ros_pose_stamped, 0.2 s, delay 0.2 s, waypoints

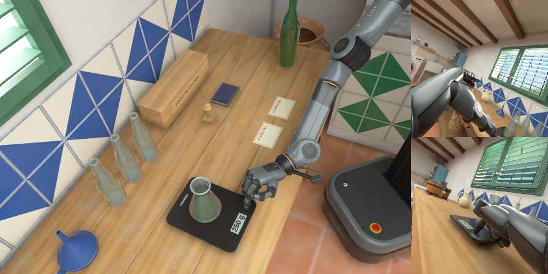R 735 105 21, 62 30 -72, 78 -9 62, 0, tips 58 90 67, 25 59 125, 6 41 65, -13 33 62. L 421 399 308, 74 -63 -24, -66 -61 -43, 96, tips 17 13 122, 29 -106 124, 6 -107 125, -18 -107 121. Camera 901 518 864, -11 -63 -77, -95 29 -10
right_pose: {position: {x: 0.7347, y: 0.1047, z: 0.0209}, orientation: {x: 0.650, y: 0.663, z: 0.350, w: 0.123}}
right_gripper: {position: 0.0000}
right_thumb: {thumb_x: 0.0582, thumb_y: 0.0898, thumb_z: 0.0672}
right_index: {index_x: 0.0246, index_y: 0.0589, index_z: 0.1251}
right_middle: {middle_x: 0.0056, middle_y: 0.0405, middle_z: 0.0649}
right_ring: {ring_x: -0.0126, ring_y: 0.0334, ring_z: 0.0625}
left_pose: {position: {x: 0.4213, y: 0.3989, z: 0.3081}, orientation: {x: 0.657, y: -0.434, z: 0.612, w: 0.076}}
left_gripper: {position: 0.0960}
left_thumb: {thumb_x: 0.0168, thumb_y: 0.0126, thumb_z: 0.1220}
left_index: {index_x: 0.0291, index_y: -0.1059, index_z: 0.1235}
left_middle: {middle_x: 0.0056, middle_y: -0.1069, middle_z: 0.1246}
left_ring: {ring_x: -0.0180, ring_y: -0.1070, ring_z: 0.1210}

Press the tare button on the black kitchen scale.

right_pose: {position: {x: 0.7363, y: 0.1035, z: 0.0166}, orientation: {x: 0.652, y: 0.664, z: 0.346, w: 0.121}}
right_thumb: {thumb_x: 0.0586, thumb_y: 0.0897, thumb_z: 0.0669}
right_index: {index_x: 0.0236, index_y: 0.0529, index_z: 0.1241}
right_middle: {middle_x: 0.0056, middle_y: 0.0406, middle_z: 0.0649}
right_ring: {ring_x: -0.0125, ring_y: 0.0358, ring_z: 0.0612}
left_pose: {position: {x: 0.4229, y: 0.3990, z: 0.3075}, orientation: {x: 0.657, y: -0.434, z: 0.611, w: 0.076}}
